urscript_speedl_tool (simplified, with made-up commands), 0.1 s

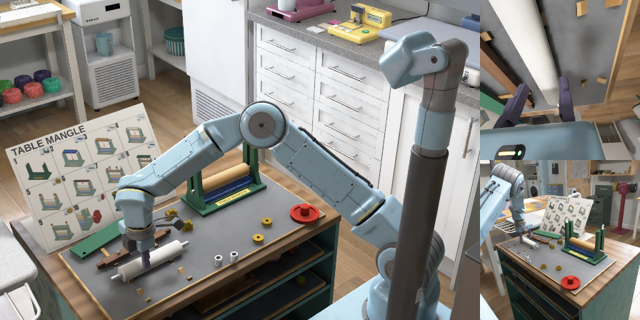R -242 949 1087, 1 100 0, 61 0 -79, 51. Base. Camera 1005, -1 52 85, 100 2 0

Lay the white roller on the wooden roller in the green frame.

speedl(in_tool([0.003, -0.007, 0.059, 0.00, 0.00, 0.00]), a=5)
rq_move(76)
set_base([0.000, 0.000, 0.00])
